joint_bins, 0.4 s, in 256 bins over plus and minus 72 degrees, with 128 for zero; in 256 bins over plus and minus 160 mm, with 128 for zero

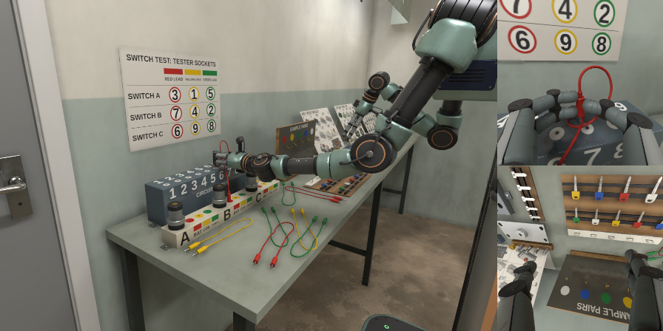R joints -3 11 138 1 -110 -92, 428 -293 223, 42 -15 -89, -6 98 -19, 126, tips 0 -75 146, 12 74 147, -12 74 147. L joints 18 7 61 -51 18 144, 733 254 168, 98 -21 -1, -21 -98 -3, 5, tips 0 12 129, 12 -11 131, -12 -10 131. Torso joints 822. Base. Camera 42 1017 420, 57 -77 -28, -81 -59 1

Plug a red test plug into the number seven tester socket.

128 128 128 128 128 128 255 128 128 128 128 128 128 128 128 128 127 127 130 126 127 129 0 128 128 128 128 128 128 128 128 128 128 128 128 128
